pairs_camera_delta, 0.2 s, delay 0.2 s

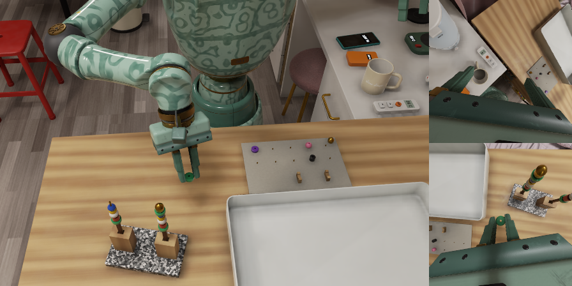R -54 63 827, 13 87 48, -93 27 -24, 20. L 527 -345 1057, 10 90 42, -74 35 -57, 110. Base. Camera 874, 0 -64 -77

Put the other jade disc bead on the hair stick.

R: position x=-93 y=+9 z=-48 rotation rx=+0.1 ry=+3.9 rz=+4.6 grip=-20 | L: position x=+0 y=+0 z=+0 | base forward=+0 left=+0 turn_left=+0.0
